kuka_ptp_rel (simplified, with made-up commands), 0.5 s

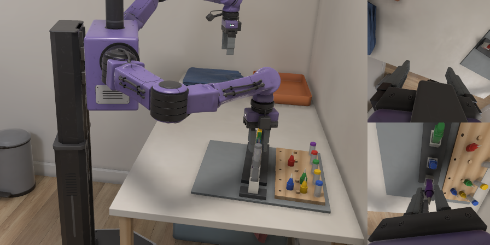R joints 85 69 94 104 53 109 -91, 493 -338 931, 0 0 -100, 100 2 0, 29. L joints 143 43 47 97 -22 -104 70, 502 241 1102, 0 0 -100, 0 -100 0, 94. Torso joints 734. Base. Camera 115 -1522 1506, 11 92 -38, 99 -11 4

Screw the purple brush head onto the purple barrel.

R: PTP_REL {A1 -4.04, A2 -0.17, A3 4.48, A4 0.04, A5 -2.13, A6 1.56, A7 20.06}
R: GRIP(0.1)
L: PTP_REL {A1 -0.10, A2 0.06, A3 -0.01, A4 0.14, A5 -0.20, A6 0.19, A7 -0.01}
SET_torso({t1 1.3})
